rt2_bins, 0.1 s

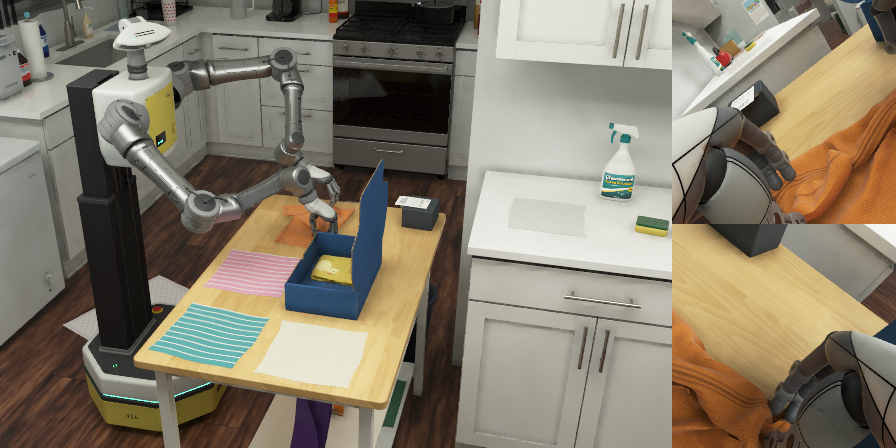R 695 -78 37, -16 8 -98, 99 6 -16, 15, tips 16 33 134, 24 63 135, 6 65 135, -11 60 132. L 660 138 52, 22 -3 -98, -97 10 -22, 30, tips 15 -28 134, 24 -74 135, 7 -74 135, -11 -74 131. Base. Camera 1223 -2333 1245, -19 87 -45, 98 21 0

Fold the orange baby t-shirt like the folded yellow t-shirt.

0 128 128 132 134 125 133 219 128 128 128 128 128 128 128 127 127 128 128 128 127 128 131 128 131 125 181 128 128 128 128 128 128 128 128 128 128 128 128 128 128 128
